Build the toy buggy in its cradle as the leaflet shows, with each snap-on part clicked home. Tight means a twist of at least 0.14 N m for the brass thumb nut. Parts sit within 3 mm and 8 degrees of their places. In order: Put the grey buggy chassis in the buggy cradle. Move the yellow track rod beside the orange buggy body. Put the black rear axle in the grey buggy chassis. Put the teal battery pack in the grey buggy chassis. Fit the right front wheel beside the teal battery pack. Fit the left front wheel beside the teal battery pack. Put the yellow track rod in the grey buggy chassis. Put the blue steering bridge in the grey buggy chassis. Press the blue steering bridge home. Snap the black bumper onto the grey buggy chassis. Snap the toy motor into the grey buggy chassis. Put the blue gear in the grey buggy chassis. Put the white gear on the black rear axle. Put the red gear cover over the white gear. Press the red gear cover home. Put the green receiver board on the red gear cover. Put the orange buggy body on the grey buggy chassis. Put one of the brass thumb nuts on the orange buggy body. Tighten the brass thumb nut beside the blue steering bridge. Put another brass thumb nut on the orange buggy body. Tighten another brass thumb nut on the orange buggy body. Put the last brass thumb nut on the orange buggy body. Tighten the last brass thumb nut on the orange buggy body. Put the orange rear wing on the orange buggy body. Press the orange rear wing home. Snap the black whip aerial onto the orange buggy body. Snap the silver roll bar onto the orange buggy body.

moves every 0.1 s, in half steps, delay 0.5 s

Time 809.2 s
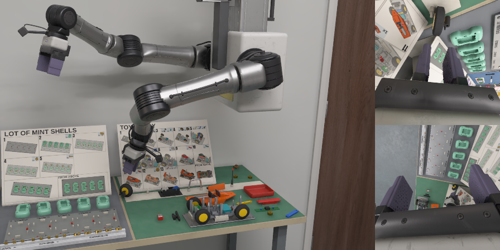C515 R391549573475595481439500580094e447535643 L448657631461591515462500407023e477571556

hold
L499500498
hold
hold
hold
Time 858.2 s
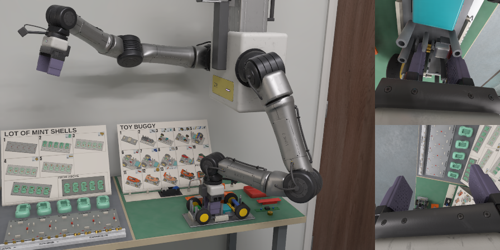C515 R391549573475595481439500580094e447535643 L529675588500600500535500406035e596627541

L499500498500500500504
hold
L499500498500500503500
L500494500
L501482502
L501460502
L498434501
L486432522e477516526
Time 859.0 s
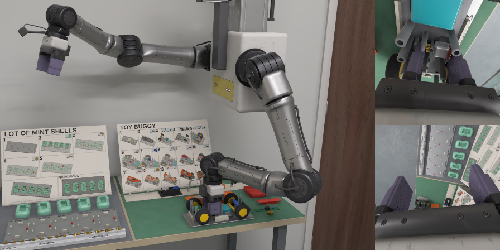C515 R391548573475595481439500580094e447535643 L529675588500600500535500406039e596627541

L464450557499502498500e451534563
L449472587e430540585
L440486596500502500500e424536587
L442496592500504500500e426528586
L442500592e429520584
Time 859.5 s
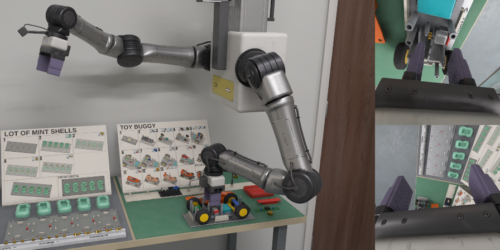C515 R391549573475595481439500580094e447535643 L528663589499600500535500406039e594628542

L441504594e431512582
L441506594500502500500e434504580
L443508593501504502500e436498579
L442510592e438494575
L450512581503502500500e445490565
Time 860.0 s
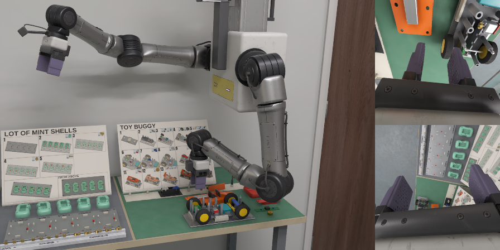C515 R391549573475595481439500580094e447535643 L513659613500600499532499405039e574636565

L461512563502502499500e458488551
L474510540500502500500
L486508522
L494504509
hold
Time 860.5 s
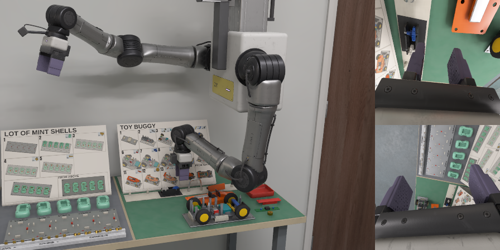C515 R391548573475595481439500580094e447535643 L497662639500600500530500405039e557636585

hold
L500500500
hold
hold
L500512500500500500481
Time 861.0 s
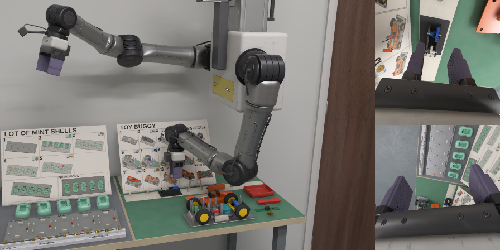C515 R391549573475595481439500580094e447535643 L494663643500600500529500404039e553634590

L500526500
L500534500
L500534500
L500532500
L500530500
L500528500
L500522500
L500514500
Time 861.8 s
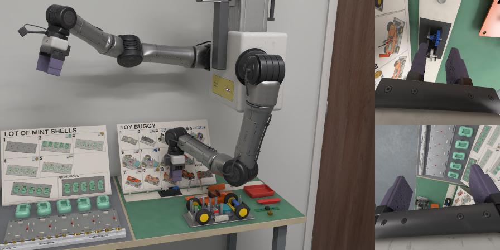C515 R391549573475595481439500580094e447535643 L494669643500600500529500404020e553635589

hold
L500502500
hold
hold
hold
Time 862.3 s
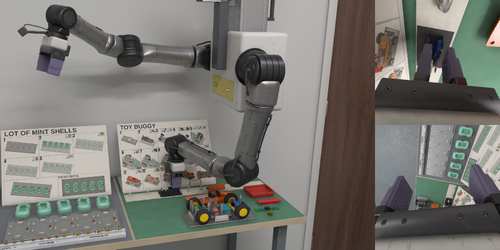C515 R391549573475595481439500580094e447535643 L494676643500600500529500404020e554635588

L500500500500500500480
hold
hold
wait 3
L500494500
L500482500
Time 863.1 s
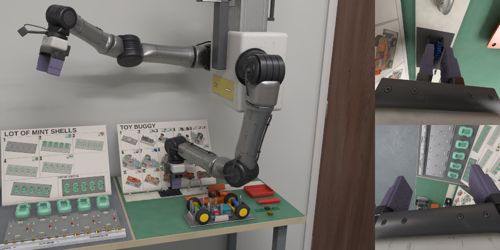C515 R391549573475595481439500580094e447535643 L494676643500600500529500404004e554635588

L504466492e510502500
L514452478500498500500
L528448456
L539454434
L547462421
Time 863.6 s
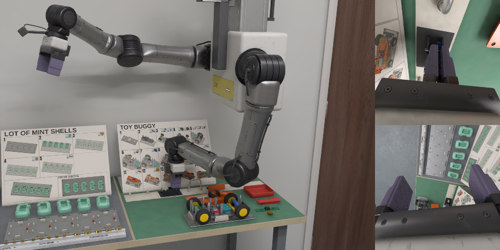C515 R391549573475595481439500580094e447535643 L494675643500600500529500404004e554635588

L551468416e553506436
L550472414e555502435
L551476413e555498432
L551482413499498498500
L551486413
